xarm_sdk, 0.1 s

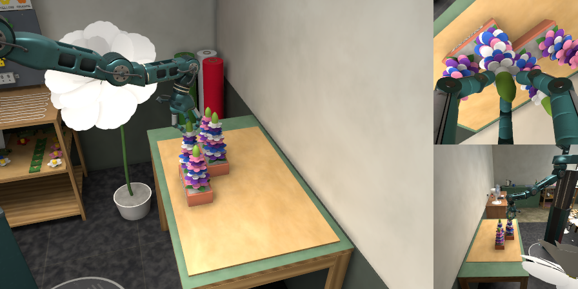R 614 -126 1028, 24 -2 -97, 96 -11 24, 34, tips 0 -26 153, 22 13 152, -22 13 153. Base. Camera -191 -1028 1731, 61 57 -55, 68 -73 -1
arm.set_servo_cartesian([614.2, -125.9, 1027.8, 166.3, -0.2, 83.4])
arm.set_gripper_position(196)
arm.move_thumb(0.0, -25.6, 152.7)
arm.move_index(21.8, 12.6, 152.1)
arm.move_middle(-21.9, 12.6, 152.7)
base.move(0.0, 0.0, 0.0)

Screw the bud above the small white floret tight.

arm.set_servo_cartesian([614.7, -126.0, 1028.4, 166.4, 0.0, 111.9])
arm.set_gripper_position(197)
arm.move_thumb(0.0, -25.2, 152.2)
arm.move_index(21.9, 12.5, 152.1)
arm.move_middle(-22.2, 12.7, 152.8)
base.move(0.2, 0.0, 0.0)
